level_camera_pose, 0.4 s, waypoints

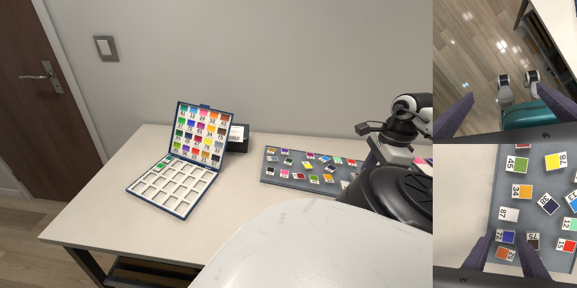R 448 443 410, 0 100 0, 28 0 96, 48. L -236 159 -45, 0 100 0, 57 0 82, 128. Base. Head -55 35. Camera 477, 0 57 82, 100 0 0
R612611353500600500528500596048 L441540239500600500557500582128 B500500500 E500500

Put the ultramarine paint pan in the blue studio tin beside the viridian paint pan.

R612612353500600500528500596048
